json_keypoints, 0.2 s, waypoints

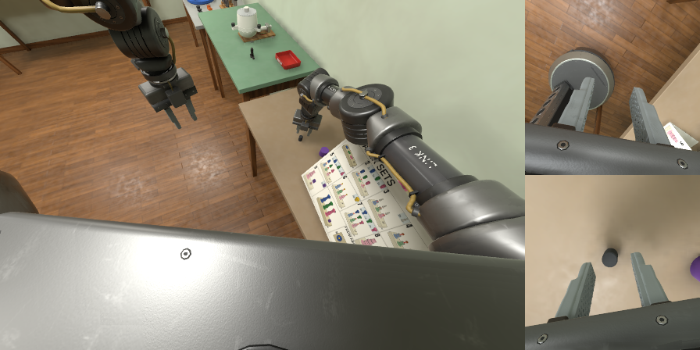R 702 -135 905, 19 -5 -98, -26 -97 0, 40. L 471 262 1171, 0 0 -100, 71 -71 0, 40. Camera 115 7 1539, 47 4 -88, 9 -100 0
{"right": {"points": [679.1, -128.7, 1022.9, 710.3, -105.9, 905.4, 694.6, -164.2, 905.4]}, "left": {"points": [470.8, 262.2, 1290.5, 492.4, 240.9, 1170.6, 450.0, 283.3, 1170.4]}}

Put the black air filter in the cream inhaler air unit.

{"right": {"points": [679.9, -125.1, 1019.4, 712.0, -102.5, 902.0, 696.3, -160.8, 902.1]}, "left": {"points": [470.3, 261.3, 1290.8, 491.9, 240.1, 1170.9, 449.4, 282.4, 1170.8]}}
